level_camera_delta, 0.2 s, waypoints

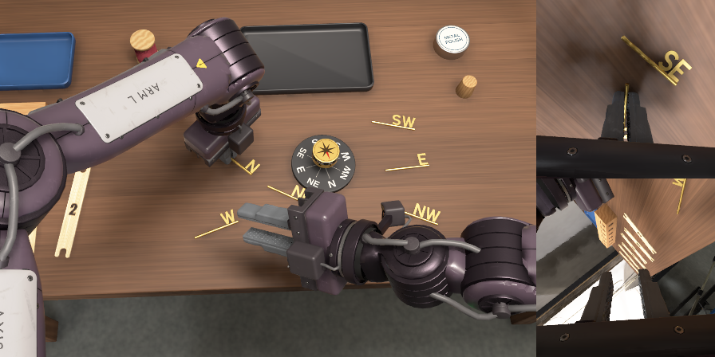R -20 668 219, -82 44 36, 17 80 -58, 26. L -66 824 386, 0 100 0, 65 0 76, 3. Camera 1636, 0 92 38, 100 0 0

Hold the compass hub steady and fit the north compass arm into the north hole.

R500500500 L499501499500500500497
